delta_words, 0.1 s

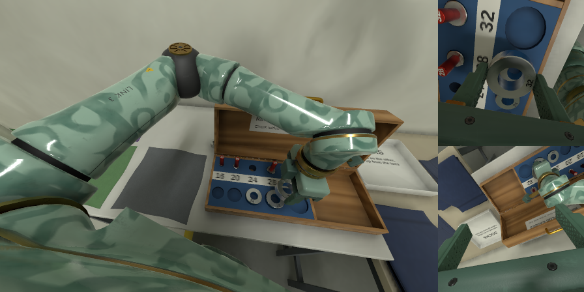R 268 -17 50, 4 99 12, -92 -1 39, 110. L 184 377 153, -1 100 0, -14 0 -99, 59. Base. Head 23 52. Camera 482, 0 78 62, 100 0 0

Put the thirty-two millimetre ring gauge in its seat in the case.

R right 0 L right 35 down 10 near 12 tipaway 0 close 10 E500501
